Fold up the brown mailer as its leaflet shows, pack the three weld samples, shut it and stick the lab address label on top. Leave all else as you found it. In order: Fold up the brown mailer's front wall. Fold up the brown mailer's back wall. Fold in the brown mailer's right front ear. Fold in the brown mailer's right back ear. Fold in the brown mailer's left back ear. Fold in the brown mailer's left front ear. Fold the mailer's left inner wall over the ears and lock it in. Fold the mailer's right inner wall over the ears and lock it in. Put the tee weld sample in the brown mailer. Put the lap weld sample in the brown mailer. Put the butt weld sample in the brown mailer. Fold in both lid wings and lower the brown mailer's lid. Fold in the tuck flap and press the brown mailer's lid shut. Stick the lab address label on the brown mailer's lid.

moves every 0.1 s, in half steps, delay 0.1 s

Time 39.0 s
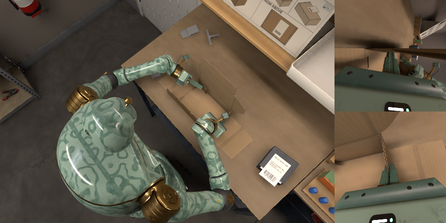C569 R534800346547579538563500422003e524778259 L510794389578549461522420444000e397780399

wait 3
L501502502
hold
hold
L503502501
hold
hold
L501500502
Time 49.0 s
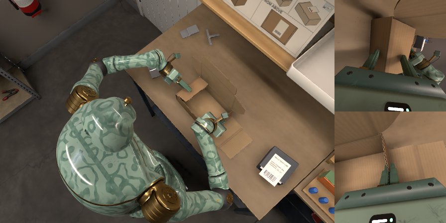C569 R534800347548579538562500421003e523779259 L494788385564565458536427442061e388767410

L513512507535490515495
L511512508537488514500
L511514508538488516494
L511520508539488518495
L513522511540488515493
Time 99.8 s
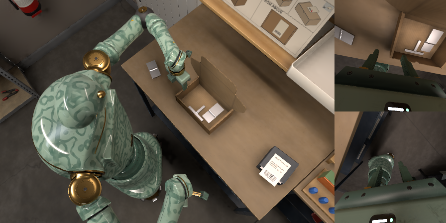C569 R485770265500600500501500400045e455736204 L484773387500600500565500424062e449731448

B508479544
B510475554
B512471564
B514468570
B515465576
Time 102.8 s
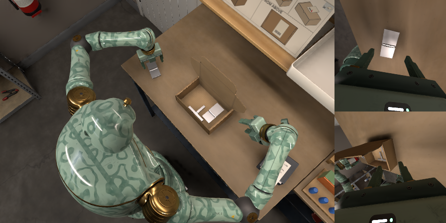C569 R552766331454576546542564436045e542752249 L449789424500600500594500535086e377735421

R534490534468576558500e507484517 L499500498500498500500
R533490532466576559500
R533490532466576559500 L499498498500500500500
R535488531467574556500
R534492534467572556500
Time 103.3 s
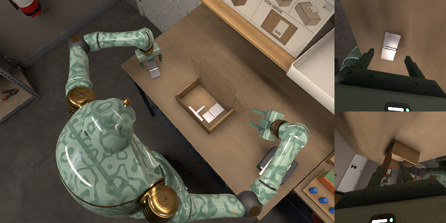C569 R562763341453564560451538421045e544747254 L448790425500600500594500535086e376734421

R526496536469566553500
R510506540479546541500
R496514543490524528500
R482522543499506514500
R476522540503494505500
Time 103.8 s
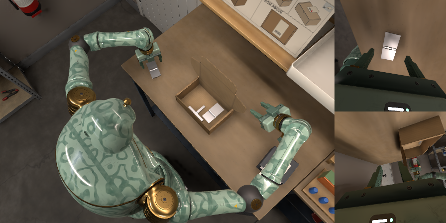C569 R566764350456560567416500445045e545745259 L448790425500600500594500535086e376734421

R479516525
R491504509
hold
hold
hold
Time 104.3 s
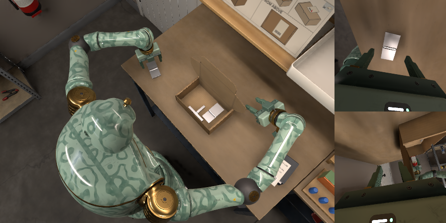C569 R562767356453558567418498443045e543747264 L448790425500600500594500535086e376734421

hold
L497518499
R499500498 L497536499
L498552501
L500558500
L500550500
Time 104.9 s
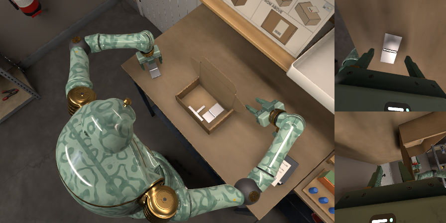C569 R562767356453558567418498443045e543747264 L448796425500600500594500535086e376737420

L498534501500500500460
L498516501500500500460
L499504498500500500460
L499498498502500499460
L500498500502500499490
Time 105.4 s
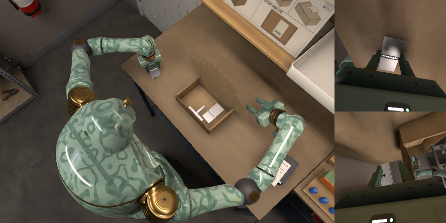C569 R562767356453558567418499443045e543747264 L448804425499600500594501535049e377740420

L500498500500500500490
L500498500500500500490
hold
L499494498
L499476498
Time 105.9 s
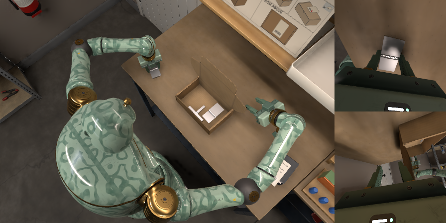C569 R562767356453558567418498443045e543747264 L448804425500600500594500535049e376740420

L500454500
L502426499500504500500
L504406495500510500500
L516406487500528500500
L528420480498546501500
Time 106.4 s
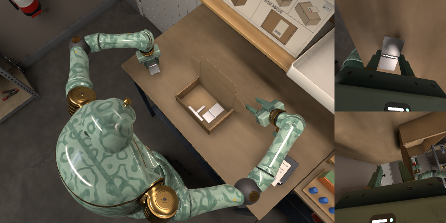C569 R562767356453558567418499443045e543747264 L449788425500600501595500530049e377733421

L542442473498568501500
L553456467500586500500e561504508
L559472462502592499500e568516504
L567480455502594499500e578518501
L577488445500586500500e588516496
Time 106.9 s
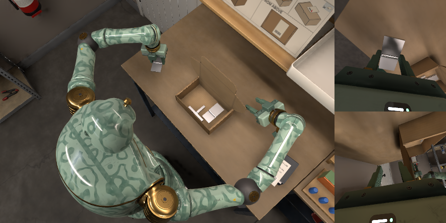C569 R562767356453558566418498443045e543747264 L460776418500600500595500470049e389734423

L587492433500576500500e601516489
L589498425500550500500e604514483
L586504424500526500500e601512477
L586508424e599508469
L587510422501502497500e596506462
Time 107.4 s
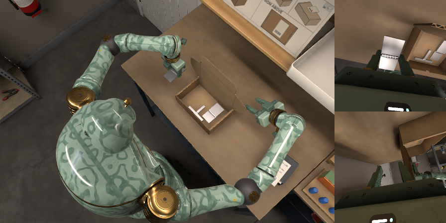C569 R562767356453558566418498443045e543747264 L482775401499600500565500424049e414737419

L585510421e592506455
L578508426e585506452
L565506440
L547506457
L523502479
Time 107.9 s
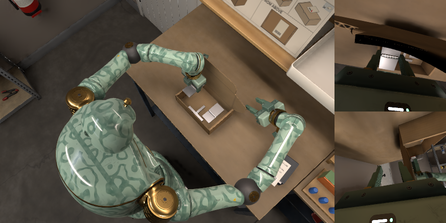C569 R563767356453558567418498443045e543747264 L502778382499600500563501423049e437738408

L505500493
hold
hold
L498518501
L498542501
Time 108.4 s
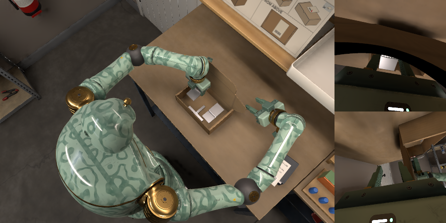C569 R562767356453558567418498443045e543747264 L506779379500600500564500423049e440740406

L498572501e492558486
L497588499e489570479
L497582499
L499564498
L499546498
